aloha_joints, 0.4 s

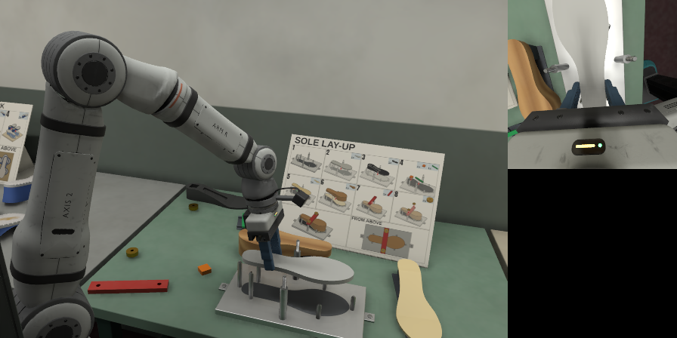R joints 53 10 120 -14 44 65, 296 -372 109, -6 -20 -98, -95 32 0, 46. Torso joints 379. Base. Camera -472 -333 631, 93 1 -38, 2 -100 2
[0.921, 0.171, 2.100, -0.244, 0.766, 1.139, 0.42, 0.379, 0.000, 0.000, 0.000]

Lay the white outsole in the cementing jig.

[0.919, 0.189, 2.124, -0.268, 0.724, 1.166, 0.37, 0.379, 0.000, 0.000, 0.000]
